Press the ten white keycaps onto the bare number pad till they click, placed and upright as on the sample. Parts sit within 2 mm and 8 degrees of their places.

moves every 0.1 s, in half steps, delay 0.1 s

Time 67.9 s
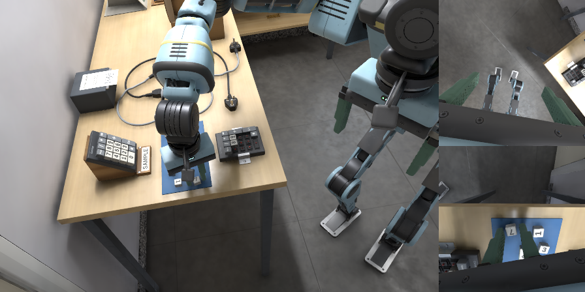C550 R468664358500600500407500463026e487579426 L549601326499600500431500573110e611558283

R500500500500500500474
hold
hold
hold
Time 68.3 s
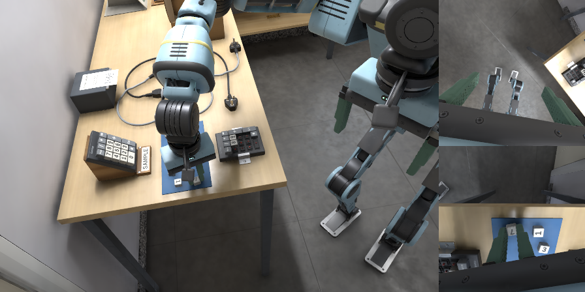C550 R468664358500600500407500463016e487579426 L549601326499600500431500573110e611558283

R502488501
R505468503500498500500
R515454511500484500500
R530452524500460500500
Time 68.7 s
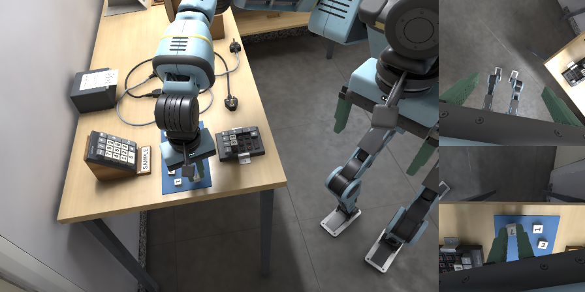C550 R469660358500600500408500461016e488577427 L549601326499600500431500573110e611558283

R544464535500432500500
R555484544500410500500
R560498549501398498500
R561502550501394498500
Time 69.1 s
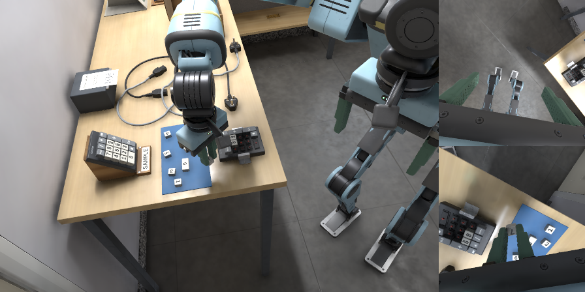C550 R479654366499600500441499419016e488573437 L549601326499600500431500573110e611558283

R559504546500402500500
R555508541500418500500e503512543
R542510531501440498500e501512533
R526512520501468498500e501508519
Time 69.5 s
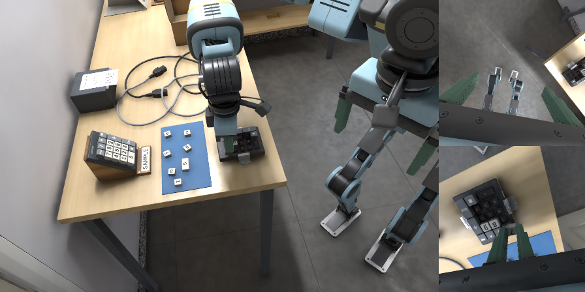C550 R492655376499600500508500400016e489575450 L549601326499600500431500573110e611558283

R513508510500488500500e500504507
R505504503500496500500e500502504
R500502500
hold
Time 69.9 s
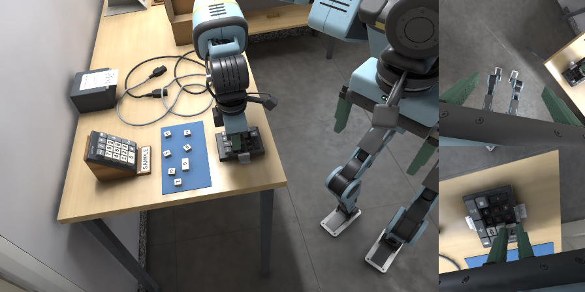C550 R494656377500600500514500401016e489576451 L549601326499600500431500573110e611558283

R500500500
R500504500
R500514500
R499518502
R496514502
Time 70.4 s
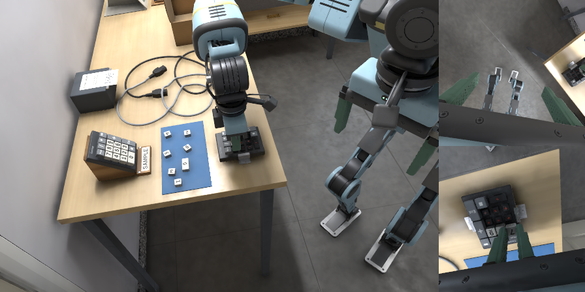C550 R494658377500600500514500401016e489576450 L549601326499600500431500573110e611558283

R495508504
R496506502
R500504500
hold
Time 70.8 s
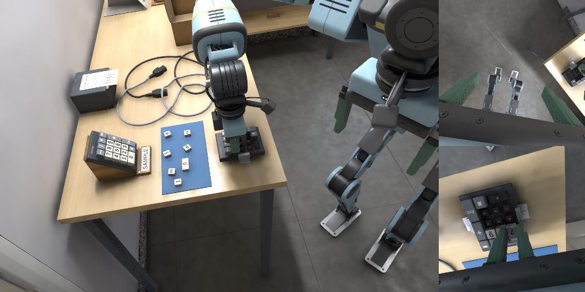C550 R493660378500600500514500401016e489577451 L549601326499600500431500573110e611558283

hold
hold
R500500500500500500510
hold
hold
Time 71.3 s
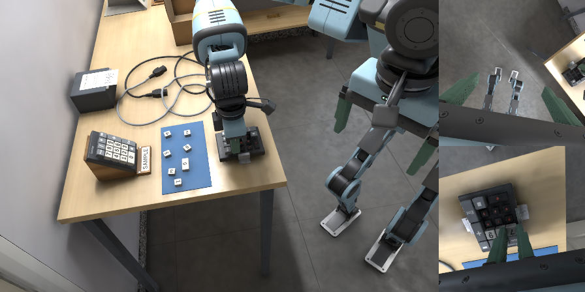C550 R493660378500600500514500401022e489577451 L549601326499600500431500573110e611558283

hold
R499496497
R501490494
R504490486
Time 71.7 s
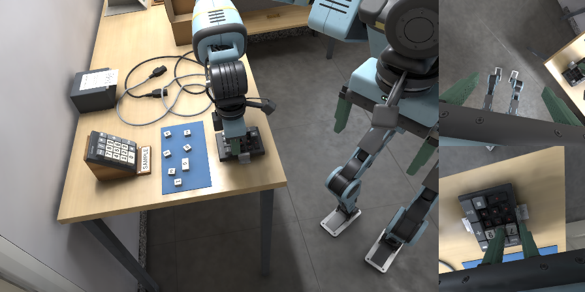C550 R493659377500600500514500401026e489576450 L549601326499600500431500573110e611558283

R506498478
R505506480
R501514491
R498520499
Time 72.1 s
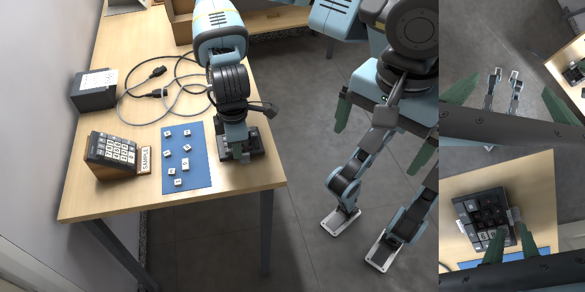C550 R494659374500600500514500401026e488576446 L549601326499600500431500573110e611558283

R499524502
R499528502
hold
hold
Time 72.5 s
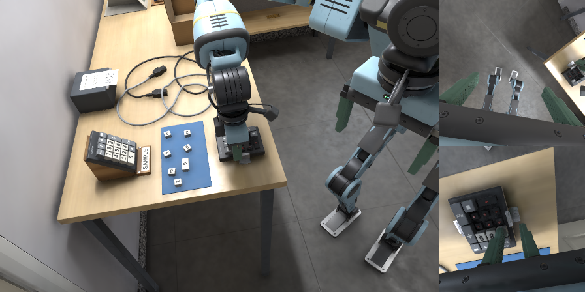C550 R494660374499600500514500401027e488576445 L549601327499600500431500573110e611558283

R499504502
R496482502498504499500
R480468507498522499500
R462468513498544499500e504498528
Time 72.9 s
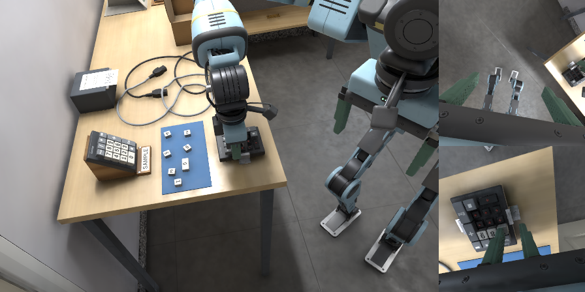C550 R492657374500600500507500400026e489575447 L549602326499600500431500573110e611558283

R440484520498568499500e503508527
R420494523500584500500e502508524
R413498526500592500500
R416502525500592500500
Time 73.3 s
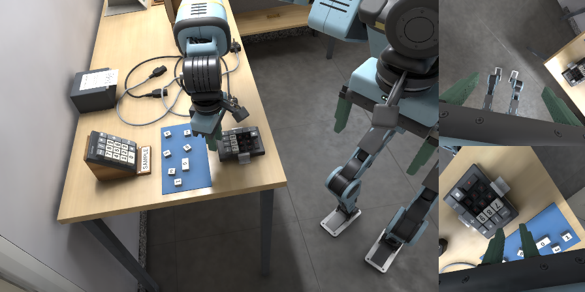C550 R476655379500600500450500413026e489576452 L549601326499600500431500573110e611558283

R422508522501580503500
R433516519502564501500
R453522514500540500500
R472522509499518502500
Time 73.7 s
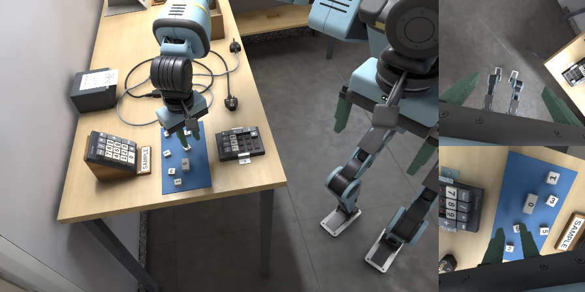C550 R462658383500600500416500446026e489578452 L549601326499600500431500573110e611558283

R488514505499506502500
hold
hold
hold
R500518500500492500500
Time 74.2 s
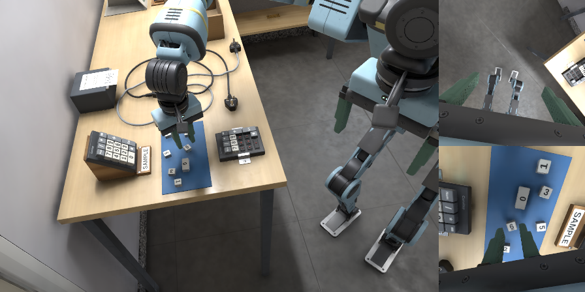C550 R460660384499600500414499448026e488578452 L549601326499600500431500573110e611558283

R499532502500484500500
R499526502
R500508500500496500500
hold
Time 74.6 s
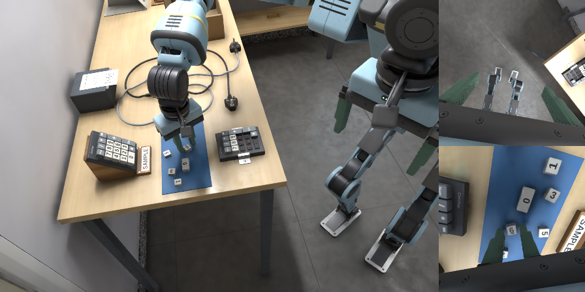C550 R460664384499600500418499442026e488580451 L549601326499600500431500573110e611558283

hold
R500500500500500500474
hold
hold
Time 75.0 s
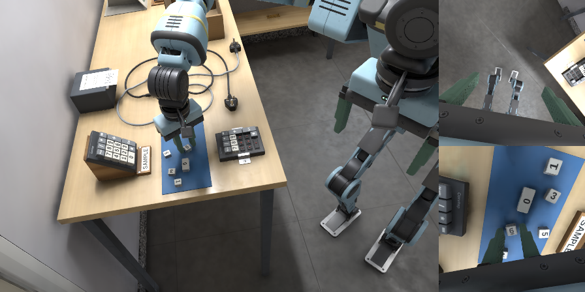C550 R460664384499600500419499442020e488580451 L549601326499600500431500573110e611558283

hold
R503490499
R504470500500502500500
R513454501500516500500
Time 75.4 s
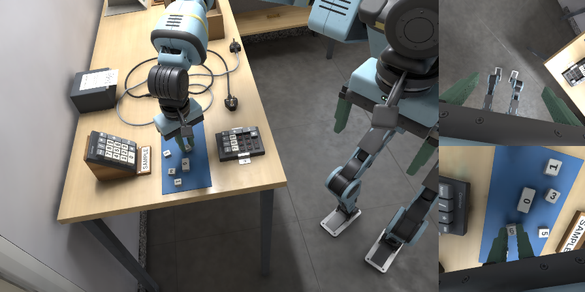C550 R461663384499600500418499442016e488580451 L549601326499600500431500573110e611558283

R529450503501540498500
R542462504501564498500e509486521
R551484504500582500500e507494520
R554498506500594500500e506494517
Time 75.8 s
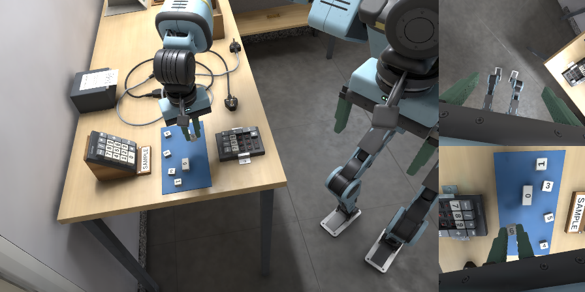C550 R467654385499600500403499474016e490576455 L549602326499600500431500573110e611558283

R555500504501598498500e505494515
R555500504501598498500e506492510
R556502507500598500500
R554500506500598500500
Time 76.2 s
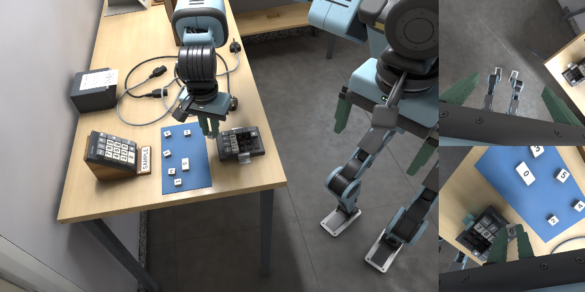C550 R479654386499600500410499543016e491574458 L549602326499600500431500573110e611558283

R557502505501598498500
R555502504501596498500e502494504
R551506504500584500500
R544508505500568500500
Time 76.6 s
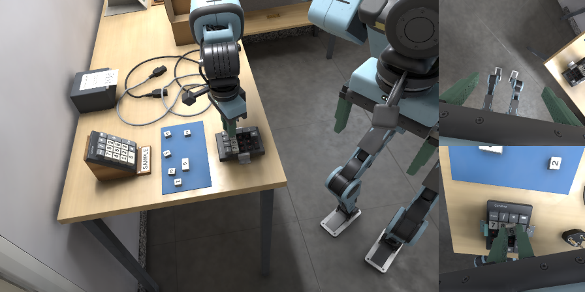C550 R491654387500600500460500592016e492572460 L549601326499600500431500573110e611558283

R530510504500542500500
R516510500500520500500
hold
R502502501
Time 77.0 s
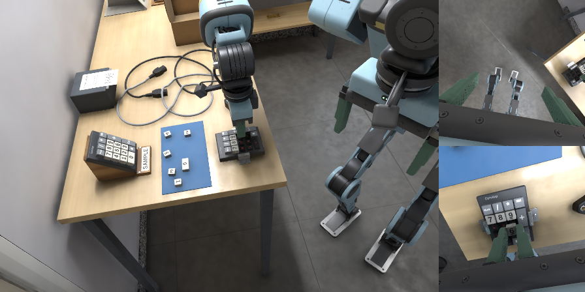C550 R497656387499600500486500599016e492571459 L549601326499600500431500573110e611558283

hold
hold
R498508499
R497518501
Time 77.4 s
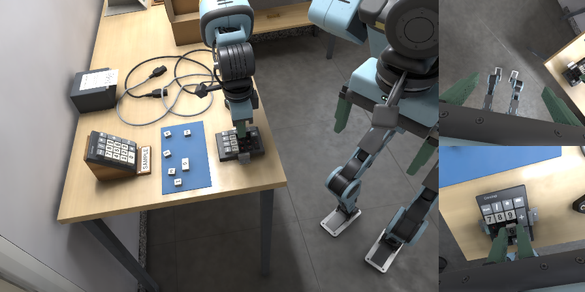C550 R497656387500600500486500599016e492572459 L549601326499600500431500573110e611558283

R496518502
R495510504
R496506502
R499506502
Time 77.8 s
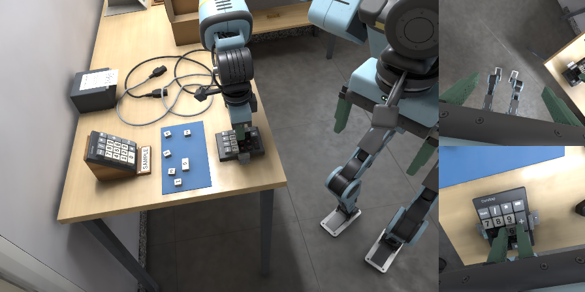C550 R496659388500600500486500599016e492573459 L549601326499600500431500573110e611558283

R500504500
hold
hold
R500500500500500500510
hold
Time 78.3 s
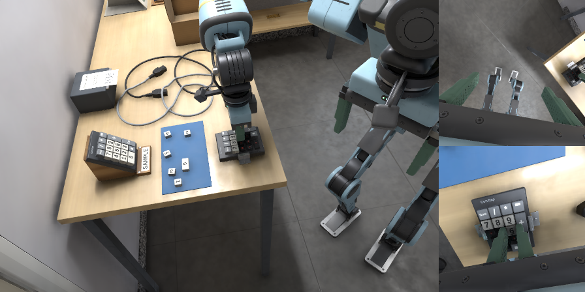C550 R496660388500600500486500599016e492573459 L549601326499600500431500573110e611558283

hold
hold
R501498498
R502492492
R504490486
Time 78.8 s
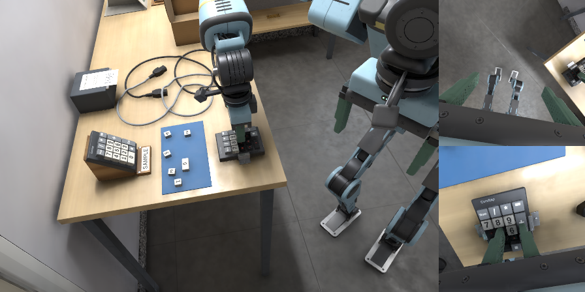C550 R497660388500600500486500599026e492572458 L549601326499600500431500573110e611558283

R503496479
R502506480
R502514489
R501520498
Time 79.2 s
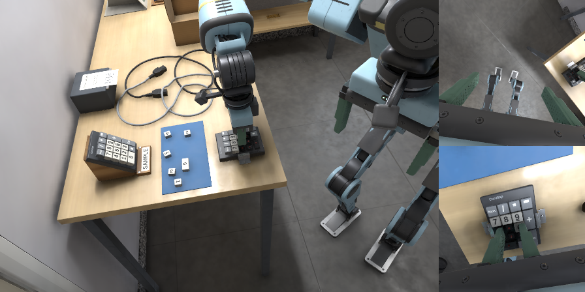C550 R497659384500600500485500599026e491571454 L549601326499600500431500573110e611558283

R502524501
R501530503
hold
hold
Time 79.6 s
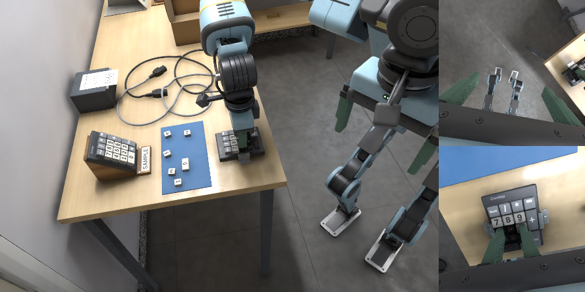C550 R497660384499600500485499599027e491571453 L549601327499600500431500573110e611558283

R501504503
R496482502
R478470499497496498500e504504521
R454470496498492499500
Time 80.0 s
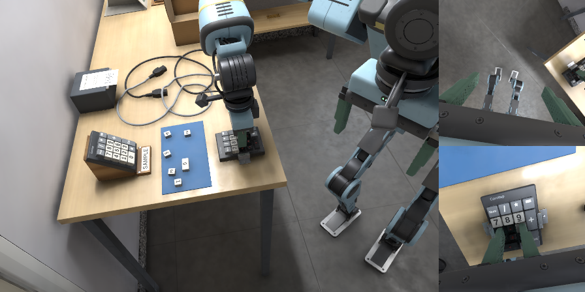C550 R497659384499600501485499599026e491571454 L549602326500600500431500573110e611558283

R427484494500486500500
R406494491500482500500
R398500492500480500500
R396500492500480500500
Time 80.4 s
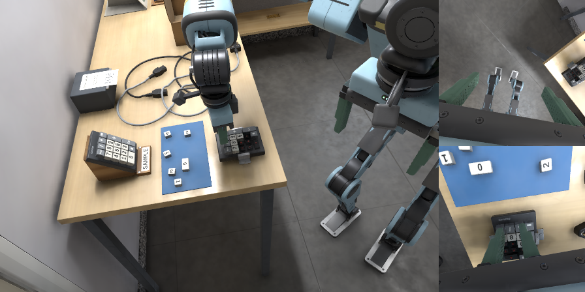C550 R480655383500600500475500597026e490572453 L549601326499600500431500573110e611558283

R397498493500480500500
R401500491499480502500
R407508492499484502500
R420516495499486502500
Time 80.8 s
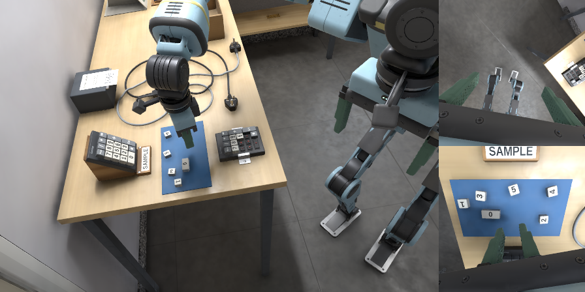C550 R458655381500600501461499592026e488575446 L549601326499600500431500573110e611558283

R445520496
R468520495499496502500
R485514498
hold
